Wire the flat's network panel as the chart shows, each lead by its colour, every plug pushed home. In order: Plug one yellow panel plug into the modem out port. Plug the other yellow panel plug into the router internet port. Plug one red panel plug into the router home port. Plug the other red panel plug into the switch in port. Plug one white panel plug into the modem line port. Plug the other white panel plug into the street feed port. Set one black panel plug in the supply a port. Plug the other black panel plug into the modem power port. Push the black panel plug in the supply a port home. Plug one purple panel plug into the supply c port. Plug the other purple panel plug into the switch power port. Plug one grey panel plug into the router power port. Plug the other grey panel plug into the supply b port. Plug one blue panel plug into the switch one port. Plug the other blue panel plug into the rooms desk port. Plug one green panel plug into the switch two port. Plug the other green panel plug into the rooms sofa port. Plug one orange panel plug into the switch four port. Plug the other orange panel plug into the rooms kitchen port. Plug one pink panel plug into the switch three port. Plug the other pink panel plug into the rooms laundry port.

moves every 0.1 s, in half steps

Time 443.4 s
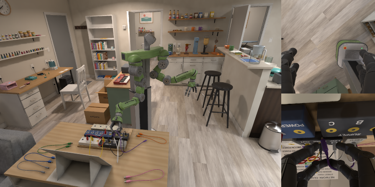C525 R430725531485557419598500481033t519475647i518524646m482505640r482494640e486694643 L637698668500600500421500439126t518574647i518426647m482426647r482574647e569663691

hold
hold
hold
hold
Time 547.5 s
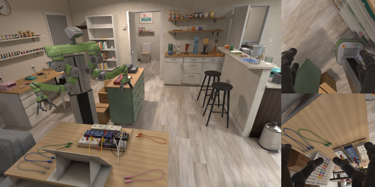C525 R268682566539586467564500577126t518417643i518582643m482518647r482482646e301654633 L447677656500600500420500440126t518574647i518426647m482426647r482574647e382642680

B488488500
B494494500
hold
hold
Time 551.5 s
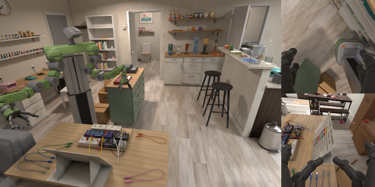C525 R300648463582551473475490404126t518417643i518582643m482518647r482482646e268619556 L445677657500600500420500439126t518574647i518426647m482426647r482574647e377641681

R502492489523510488500
R501492492514506492500
R502496496508504497500
R501498502
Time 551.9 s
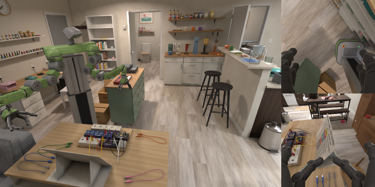C525 R300647461583550475471501404126t518417643i518582643m482518647r482482646e268614552 L445677657500600500420500439126t518574647i518426647m482426647r482574647e377641681

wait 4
R501496504
hold
hold
hold
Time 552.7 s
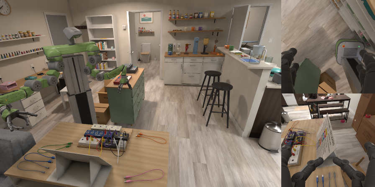C525 R300647461583550475471500404126t518417643i518582643m482518647r482482646e268614552 L445677657500600500420500440126t518574647i518426647m482426647r482574647e377641681

R501498504e502518499 L500502503
R501506504e502526499 L500510503
R501520504e502530499 L500520503
R502528503e502530499 L502530503
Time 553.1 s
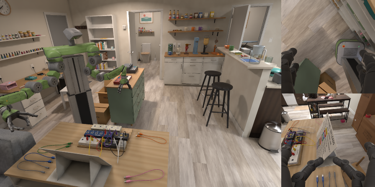C525 R300649462583550475471500404126t518417643i518582643m482518647r482482646e268619552 L445679657500600500420500440126t518574647i518426647m482426647r482574647e377644681

R502538503e502540499 L502540503
R501548504e499550498 L501550504e502550499
R500556503e499558498 L500560503e500558500
R500562503e499560498 L500566503e500564500
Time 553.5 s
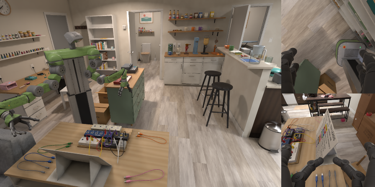C525 R301659462583550475471500404126t518417643i518582643m482518647r482482646e268629552 L445689657500600500420500439126t518574647i518426647m482426647r482574647e377654681

R500558503e502554499 L500562503e500560500
R501550504e500550500 L500552503e500552500
R501542504e500546500 L500544503e502546499
R501542504e502546499 L501546504e502546499
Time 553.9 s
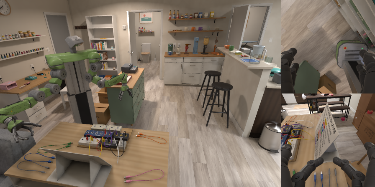C525 R301671462583550475471500404126t518417643i518582643m482518647r482482646e268640552 L445701657500600500420500439126t518574647i518426647m482426647r482574647e377665681

R501544504e500546497 L501546504e502546499
R500544503e500544497 L501546502e502546499
R501544502e500544497 L501546502e502546499
R501544502e502546499 L500548503e502548499
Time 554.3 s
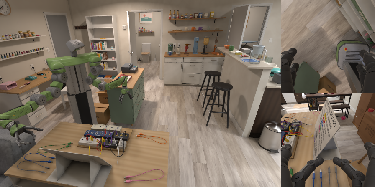C525 R301681461583550475471500404126t518417643i518582643m482518647r482482646e268649552 L445710657500600500420500440126t518574647i518426647m482426647r482574647e377674681

R501544504e500548500 L500546503e500546500
R501542504e500546500 L500544503e502546499
R501540504e500544500 L500544503e502544499
R501542504e499542498 L500544503e502544499
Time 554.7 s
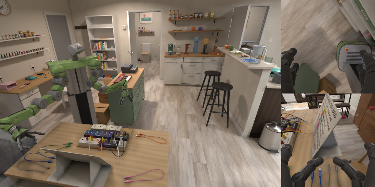C525 R301690462583550475471500404126t518417643i518582643m482518647r482482646e268659552 L445720657500600500420500440126t518574647i518426647m482426647r482574647e377684681

R500540503e499540498 L501542502e502542499
R500538503e499540498 L501540502e502542499
R500532503e500540500 L500536503e502538499
R501524504e500536497 L500526503e503530500
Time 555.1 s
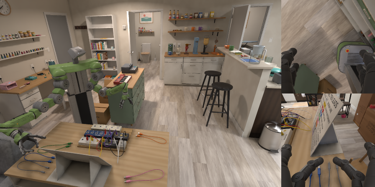C525 R301698462583550475471500404126t518417643i518582643m482518647r482482646e268667552 L445728657500600500420500440126t518574647i518426647m482426647r482574647e377693681

R501514504e500522497 L500516503e503518500
hold
R501498502e500500497 Le503500500
Re499500496
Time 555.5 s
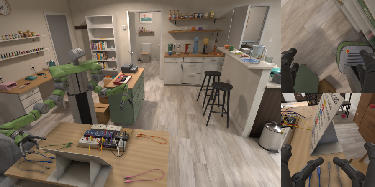C525 R301700462583550475471500404126t518417643i518582643m482518647r482482646e268670552 L445730657500600500420500440126t518574647i518426647m482426647r482574647e377695680

hold
hold
R501514504499502498500
R502532506499504498500
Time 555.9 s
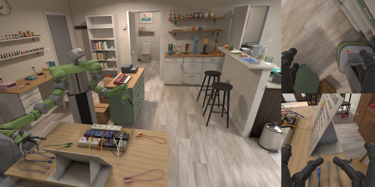C525 R301701461583550474470500405126t518417643i518582643m482518647r482482646e268671553 L445730657500600500420500440126t518574647i518426647m482426647r482574647e377695680

R503554505499508498500
R505564504499508498500
R506572505498510497500
R505570504498510497500
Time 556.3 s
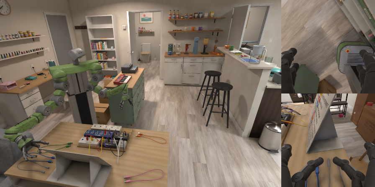C525 R301714462582548469465500406126t518417643i518582643m482518647r482482646e269679556 L445730657500600500420500440126t518574647i518426647m482426647r482574647e377695680

R503564505499510498500
R502554503499508498500
R503544505499506498500
R502530503499504498500
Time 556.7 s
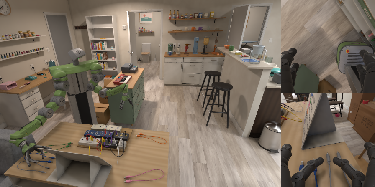C525 R302726462581547465460500408126t518417643i518582643m482518647r482482646e270686558 L445730657500600500420500440126t518574647i518426647m482426647r482574647e377695680

R502516503
R501504502498502501500
hold
hold
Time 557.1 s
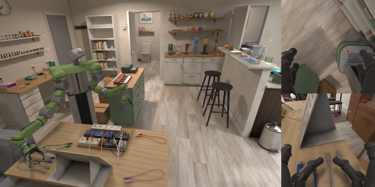C525 R302728462580547463459499409126t518417643i518582643m482518647r482482646e270687559 L445730657500600500420500440126t518574647i518426647m482426647r482574647e377695680

R509508499
R518520494
R529534489 L501500502
R535540487
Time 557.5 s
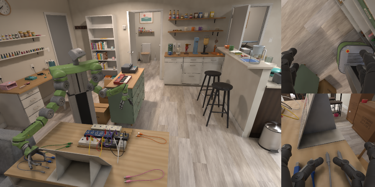C525 R306732460580547463459500409126t518417643i518582643m482518647r482482646e271687557 L445730657500600500420500440126t518574647i518426647m482426647r482574647e377695680

R527540490
R515536497
R504528499
R500520503
